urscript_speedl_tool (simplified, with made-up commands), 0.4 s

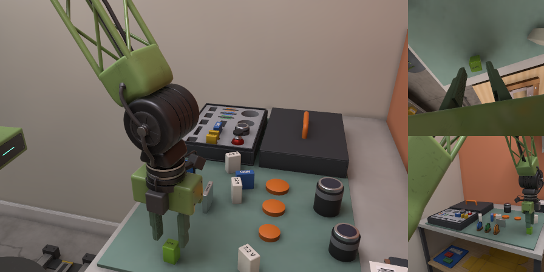R -65 455 501, 0 100 0, 92 0 -39, 41. Base. Camera 1332, 0 44 90, 100 1 0

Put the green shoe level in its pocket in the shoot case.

speedl(in_tool([0.002, -0.001, 0.022, 0.00, 0.00, 0.04]), a=5)
rq_move(155)
set_base([0.000, 0.000, 0.000])
